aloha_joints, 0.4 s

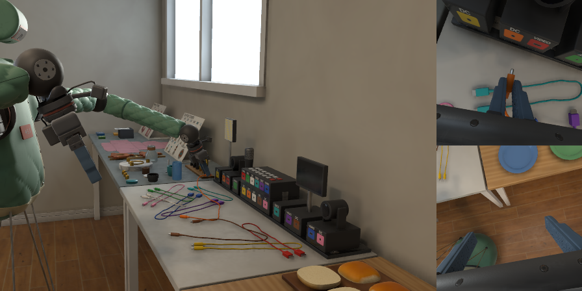R joints 102 116 -79 144 -83 83 -162, 394 -524 352, 41 8 -91, 20 -98 0, 110. L joints 88 72 -103 105 63 -60 60, 785 536 84, 41 12 -90, 30 -95 1, 11. Torso joints 634. Base. Camera 498 -1392 549, 17 97 -17, 99 -17 2
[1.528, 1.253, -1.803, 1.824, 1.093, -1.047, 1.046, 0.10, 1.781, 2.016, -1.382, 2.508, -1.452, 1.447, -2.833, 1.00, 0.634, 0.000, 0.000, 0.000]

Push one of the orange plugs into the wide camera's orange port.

[1.489, 1.233, -1.800, 1.720, 1.133, -0.944, 0.885, 0.00, 1.780, 2.016, -1.381, 2.508, -1.452, 1.448, -2.833, 1.00, 0.634, 0.000, 0.000, 0.000]
